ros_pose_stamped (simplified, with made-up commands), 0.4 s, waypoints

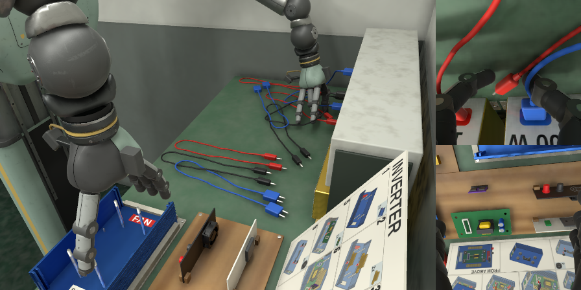R 474 -281 215, 0 0 -100, 0 100 0, 126, tips 0 -75 145, 23 74 147, 0 74 147, -23 74 147. L 622 453 21, 33 -11 -94, 25 97 -3, 27, tips 0 24 145, 23 -102 129, 0 -21 147, -23 -100 131. Base. Camera 759 -522 567, -38 73 -57, 91 42 -7
right_pose: {position: {x: 0.4741, y: -0.2807, z: 0.2153}, orientation: {x: 0.000, y: -1.000, z: 0.001, w: 0.001}}
right_gripper: {position: 0.1261}
right_thumb: {thumb_x: 0.0000, thumb_y: -0.0753, thumb_z: 0.1451}
right_index: {index_x: 0.0230, index_y: 0.0737, index_z: 0.1467}
right_middle: {middle_x: 0.0000, middle_y: 0.0737, middle_z: 0.1467}
right_ring: {ring_x: -0.0230, ring_y: 0.0737, ring_z: 0.1467}
left_pose: {position: {x: 0.6222, y: 0.4534, z: 0.0210}, orientation: {x: 0.122, y: 0.977, z: -0.037, w: 0.172}}
left_gripper: {position: 0.0268}
left_thumb: {thumb_x: 0.0000, thumb_y: 0.0235, thumb_z: 0.1453}
left_index: {index_x: 0.0230, index_y: -0.1023, index_z: 0.1291}
left_middle: {middle_x: 0.0000, middle_y: -0.0210, middle_z: 0.1468}
left_ring: {ring_x: -0.0230, ring_y: -0.1001, ring_z: 0.1315}
base: {forward: 0.0000, left: 0.0000, turn_left: 0.000}

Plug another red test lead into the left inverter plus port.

right_pose: {position: {x: 0.4742, y: -0.2807, z: 0.2153}, orientation: {x: 0.000, y: -1.000, z: 0.000, w: 0.001}}
left_pose: {position: {x: 0.6220, y: 0.4492, z: 0.0206}, orientation: {x: 0.123, y: 0.977, z: -0.038, w: 0.171}}
left_gripper: {position: 0.0260}
left_thumb: {thumb_x: 0.0000, thumb_y: 0.0226, thumb_z: 0.1452}
left_index: {index_x: 0.0230, index_y: -0.1030, index_z: 0.1283}
left_middle: {middle_x: 0.0000, middle_y: -0.0211, middle_z: 0.1470}
left_ring: {ring_x: -0.0230, ring_y: -0.1027, ring_z: 0.1294}
